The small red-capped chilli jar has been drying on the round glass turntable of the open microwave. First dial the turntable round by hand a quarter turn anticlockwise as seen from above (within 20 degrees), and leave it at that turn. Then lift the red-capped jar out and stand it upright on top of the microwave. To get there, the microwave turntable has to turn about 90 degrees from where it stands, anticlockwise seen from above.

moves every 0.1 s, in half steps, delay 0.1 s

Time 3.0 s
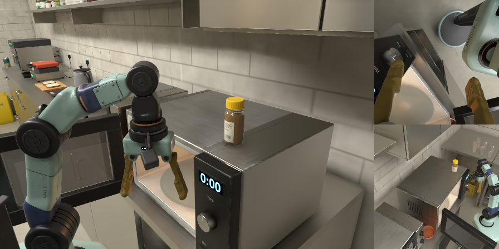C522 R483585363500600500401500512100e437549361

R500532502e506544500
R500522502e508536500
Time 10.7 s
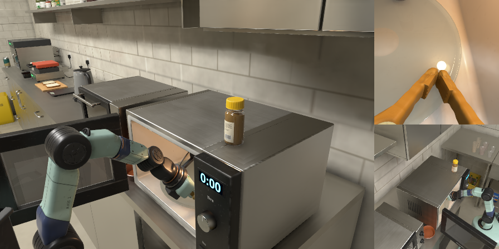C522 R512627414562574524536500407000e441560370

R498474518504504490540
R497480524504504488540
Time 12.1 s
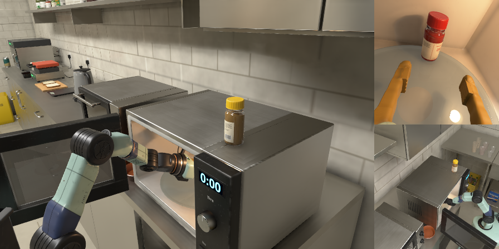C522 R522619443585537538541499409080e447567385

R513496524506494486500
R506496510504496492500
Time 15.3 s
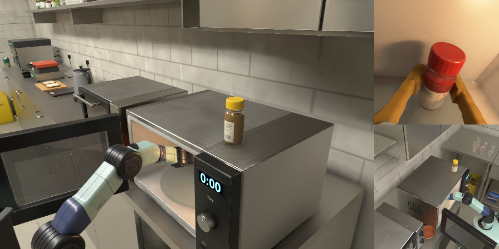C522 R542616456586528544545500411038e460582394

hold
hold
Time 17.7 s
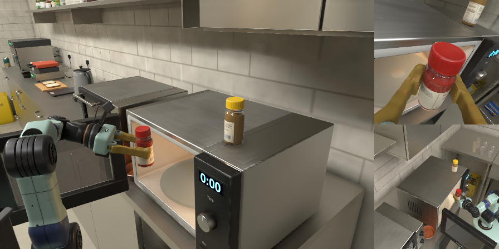C522 R475579408596529502501500400038e430558358

R518392494500508496500
R536402503
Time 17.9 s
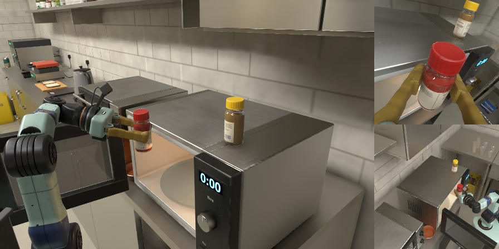C522 R475567407596529498498501400038e430558358

R554414513498500496500
R575434530498496496500
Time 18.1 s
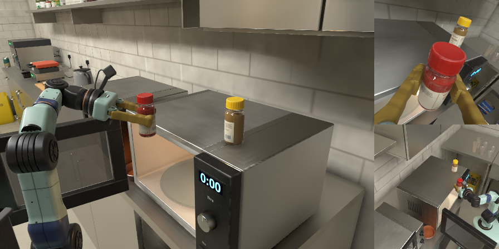C522 R480557408596529497497500400038e429558361

R589456542500496496500
R591480546
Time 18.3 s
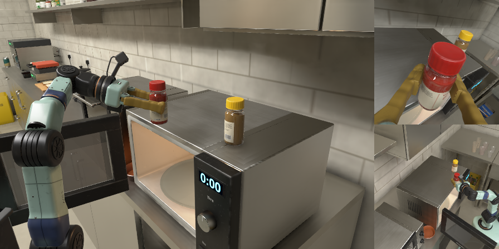C522 R488551411596529498498500400038e429558366

R581500544500496496500
R555518533
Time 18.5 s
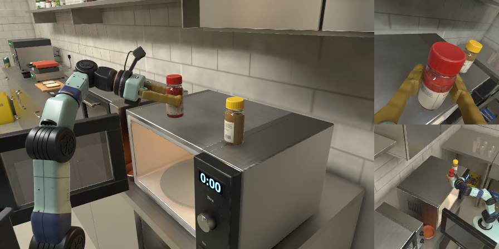C522 R498550416596529498498500400038e432559373

R530528519
R510530508
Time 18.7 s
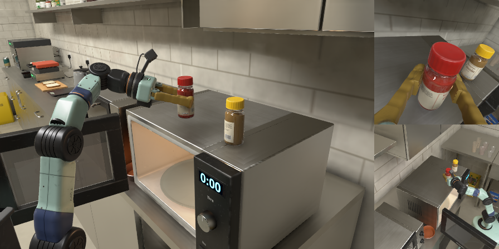C522 R503553419596528499499500400038e434560376

R502526502
R500522500
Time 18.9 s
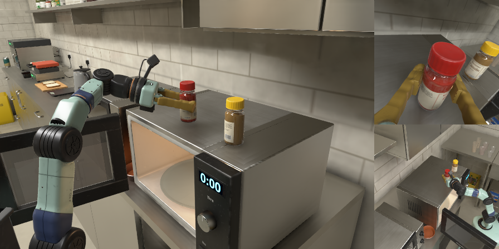C522 R504556420596527499499500400038e434560376

R500520500
R500512500
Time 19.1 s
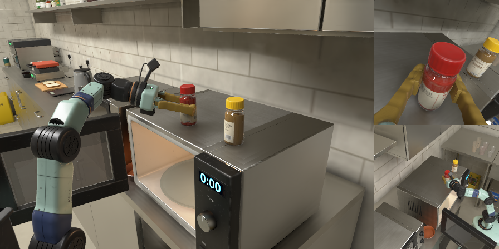C522 R504558420596527499499500400038e434560374

hold
hold
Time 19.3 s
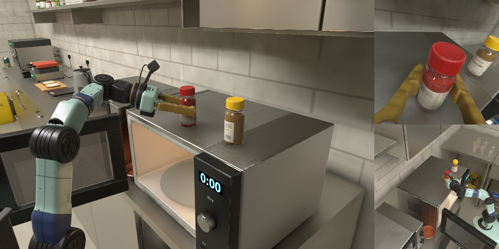C522 R504559420596527499499500400038e433560374

hold
R500504500500500502540
R500504500500500500540
R500504502500500500540
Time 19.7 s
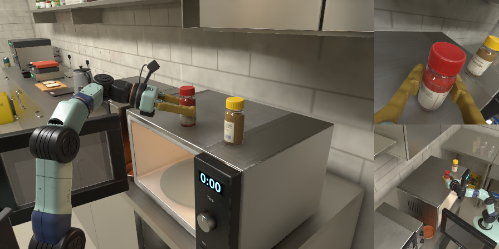C522 R504559419596527500499500400038e433560374

R502504502500500500540
R502500500500500502523
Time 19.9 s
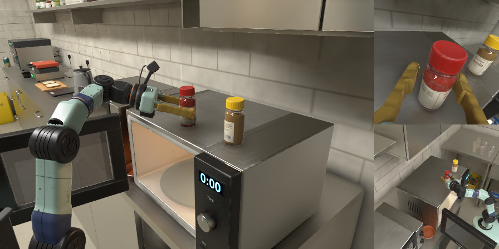C522 R504559420596527500499500400070e433560374

hold
R494500500500500500500
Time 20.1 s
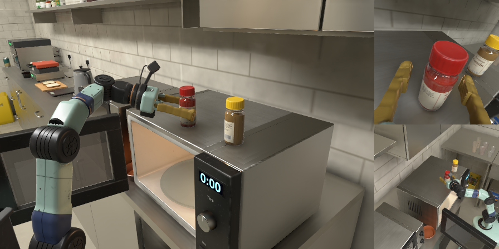C522 R504559420596528500499500400078e433560374

R482500500
R462500501500500502500
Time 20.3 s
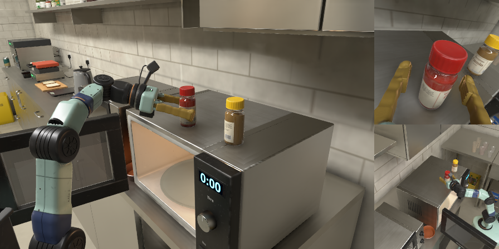C522 R503559420596528500500500400080e433560374

R440498501500498506500
R424498498500496514500
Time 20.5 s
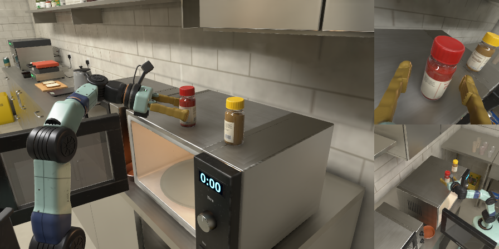C522 R498559420596529500500500400080e432559373

R416500496499494524500
R418502496499490530500
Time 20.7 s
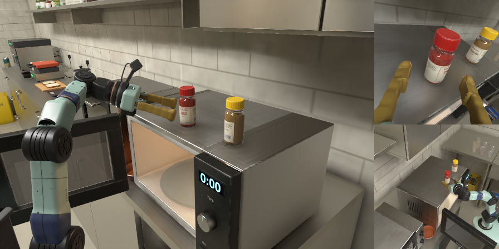C522 R489559419594534502502500400080e431559372

R430502496497490532500
R448504495497492530500
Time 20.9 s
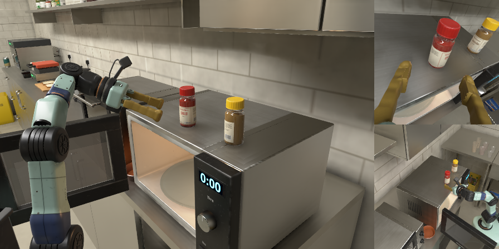C522 R481559419590544505506500400080e429559372

R466504497498494522500
R480502500500496512500
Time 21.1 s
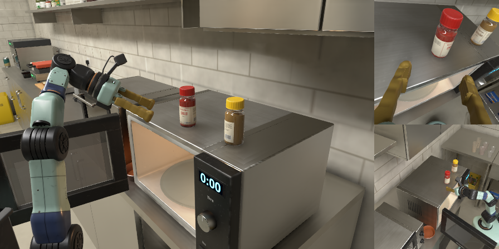C522 R476559418585553507509500400080e429560374

R492502500500498506500
hold
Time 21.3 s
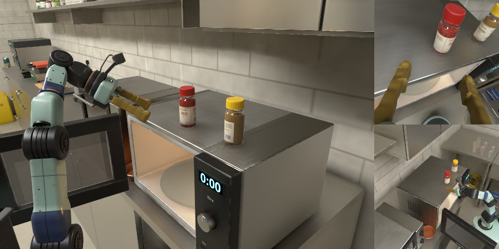C522 R474559418583555508510500401080e428560375

hold
hold
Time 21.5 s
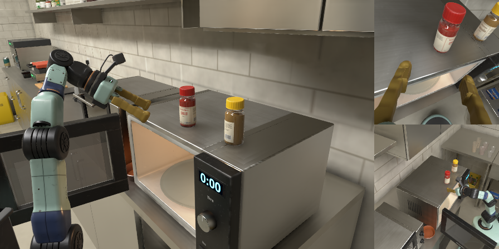C522 R474559418582556508510500401080e428560375

hold
hold
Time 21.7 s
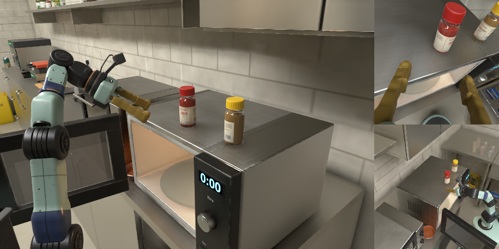C522 R474559418582556508510500400080e428560375

hold
hold
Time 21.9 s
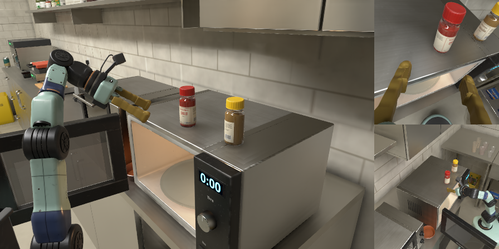C522 R474559418582556508510500400080e428560375

hold
hold
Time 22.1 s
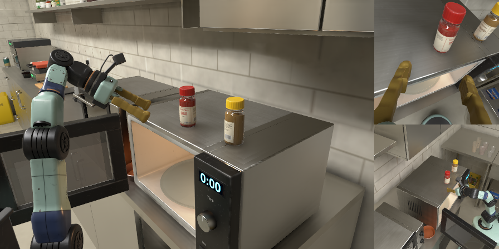C522 R474559418582556508510500400080e428560375

done
